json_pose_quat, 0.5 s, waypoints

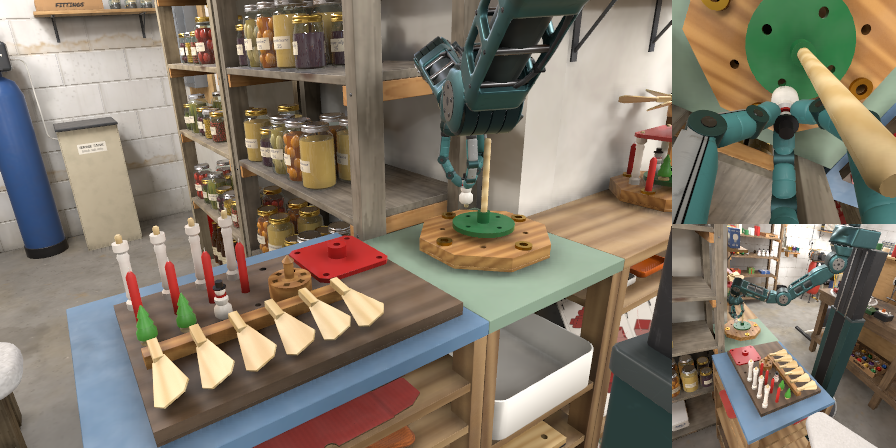R 567 -235 930, -6 0 -100, -18 98 1, 10, tips 0 -12 152, 13 7 152, -11 6 152. Base. Camera -216 317 1213, 88 -30 -36, -35 -94 -6
{"arm": {"position": [0.567, -0.235, 0.930], "rotation": [0.032, 0.089, -0.996, -0.001], "gripper": 0.010, "thumb": [0.000, -0.012, 0.152], "index": [0.013, 0.007, 0.152], "middle": [-0.011, 0.006, 0.152]}, "base": [0.000, 0.000, 0.000]}

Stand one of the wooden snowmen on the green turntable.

{"arm": {"position": [0.565, -0.239, 0.926], "rotation": [0.032, 0.085, -0.996, 0.003], "gripper": 0.000, "thumb": [0.000, 0.002, 0.144], "index": [-0.008, -0.006, 0.138], "middle": [0.009, -0.005, 0.139]}}
